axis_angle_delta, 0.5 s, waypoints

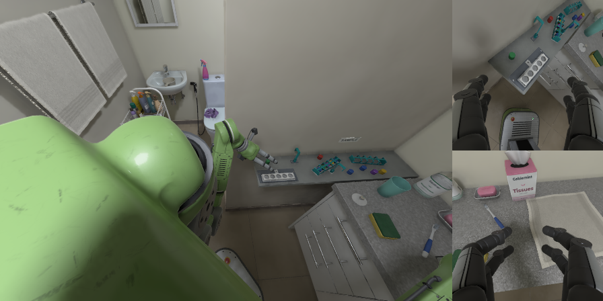R 604 -377 1056, 56 -49 -67, -65 -76 1, 50, tips 18 -33 146, 18 33 147, -18 33 147, -18 -33 146. L 448 288 1077, 55 -25 -80, 8 -94 34, 126, tips 18 74 147, 18 -74 147, -18 -74 147, -18 74 147. Base. Head 51 50. Camera 79 60 1624, 40 50 -77, 78 -62 0

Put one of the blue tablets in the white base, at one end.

right position: 0.0 0.0 0.0; gripper: 5.0; thumb: 0.0 0.0 0.0; index: 0.0 0.0 0.0; middle: 0.0 0.0 0.0; ring: 0.0 0.0 0.0
left position: 0.0 -0.1 0.0
base: 4.6 -9.3 17.9
